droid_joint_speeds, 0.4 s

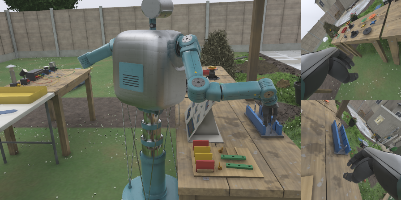R joints -50 27 73 95 87 -68 -50, 97 -646 155, 1 0 -100, 99 -15 1, 24, tips 15 27 124, 22 66 126, 4 66 125. L joints -47 53 62 131 71 -71 7, 302 479 269, -1 1 -100, -100 -1 1, 24, tips 15 -27 124, 21 -66 125, 4 -66 125. Torso joints 369. Base. Camera -1071 -901 655, 72 61 -32, 63 -77 -4

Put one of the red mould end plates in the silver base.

[-0.01, -0.54, 0.31, 0.26, 0.16, -0.63, -0.78, 0.74, 0.000, 0.000, 0.000, 0.000, 0.000, 0.000, 0.000, 0.000, 0.000, 0.00, 0.00, 0.00, 0.00, 0.00, 0.00, 0.00, 0.74, 0.000, 0.000, 0.000, 0.000, 0.000, 0.000, 0.000, 0.000, 0.000, 0.000, 0.000, 0.000, 0.000]
